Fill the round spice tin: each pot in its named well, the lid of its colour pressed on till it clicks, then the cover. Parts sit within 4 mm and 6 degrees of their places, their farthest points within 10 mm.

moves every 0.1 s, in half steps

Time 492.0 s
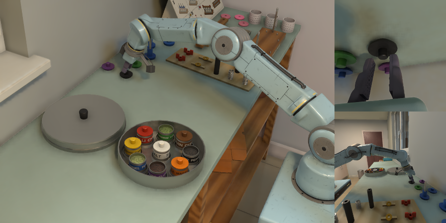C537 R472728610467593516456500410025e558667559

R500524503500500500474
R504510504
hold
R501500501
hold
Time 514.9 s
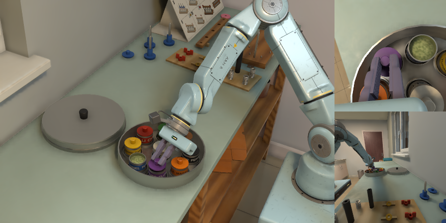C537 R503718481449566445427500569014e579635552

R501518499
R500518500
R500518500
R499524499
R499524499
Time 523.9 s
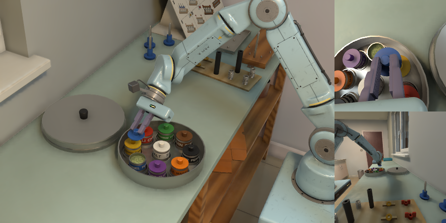C537 R488708498457560433416500554014e574625532

R507520414500472500500e472516491
R504532451
R501532482500496500500
R501516496
R501504499
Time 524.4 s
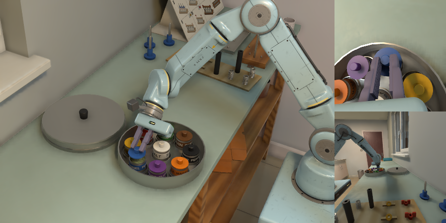C537 R489714488464560429411500545014e568629531

hold
hold
R501510501
R501520501
R501524501
R501518501
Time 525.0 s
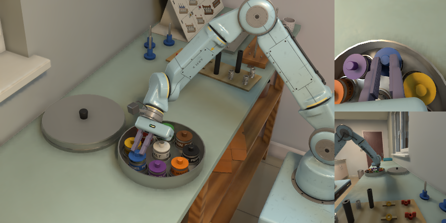C537 R489717488464560429411500545014e567631533

R500518500
R500520500
R500522500
R500526500
hold
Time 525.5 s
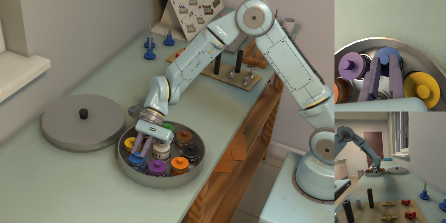C537 R489720488463559428411500545015e566633535

hold
R499520499
hold
R499518499
R500512500
R500504500504500499511
hold
R500504500501500499500
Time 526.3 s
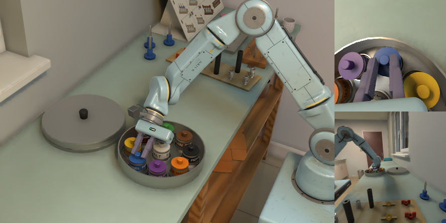C537 R489720488463560429411500546024e566632534

hold
R500500500
R499482501
R493460504
R479444524504506499500
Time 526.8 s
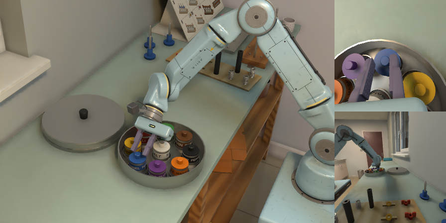C537 R489716489464560429411500546026e567630532

R459444546507514496500
R443466565509516494500
R432490576509518494514
R430506580509518494500
R429506582509518494500
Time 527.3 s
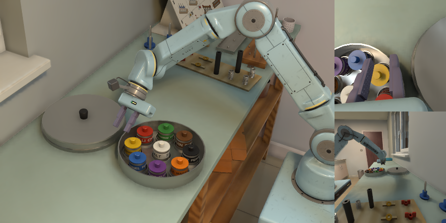C537 R473708506457567439419501558032e564631529

R429506582509518494500
R428506580509518494500
R428504580509518494500
R429506582509518494500
R433508578506516494500
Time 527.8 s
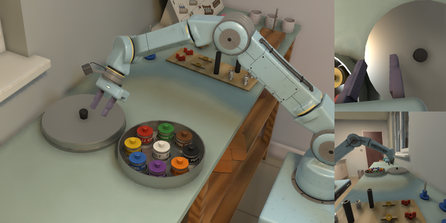C537 R454710528453574452429500571040e552645529

R439510569506514494500
R453520552504510496500
R472524528
R487518516
hold
